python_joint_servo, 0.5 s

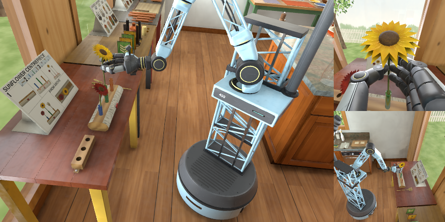R joints 66 30 14 133 -7 -64 86, 532 -568 292, 69 -71 -14, -72 -70 -1, 0, tips 0 -13 175, 30 8 178, 0 9 178, -30 9 177. Torso joints 503. Base. Camera 1142 337 881, -61 -48 -63, -66 75 7
arm.servo_j([1.147, 0.528, 0.253, 2.317, -0.123, -1.109, 1.493])
arm.gripper.move(0.000)
arm.move_thumb(0.000, -0.013, 0.175)
arm.move_index(0.030, 0.008, 0.178)
arm.move_middle(0.000, 0.009, 0.178)
arm.move_ring(-0.030, 0.009, 0.177)
torso.move(0.503)
base.move(0.000, 0.000, 0.000)

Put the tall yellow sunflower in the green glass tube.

arm.servo_j([1.148, 0.663, 0.250, 2.311, -0.137, -1.249, 1.454])
arm.move_thumb(0.000, 0.014, 0.161)
arm.move_index(0.030, -0.008, 0.170)
arm.move_middle(0.000, -0.012, 0.168)
arm.move_ring(-0.030, -0.004, 0.171)
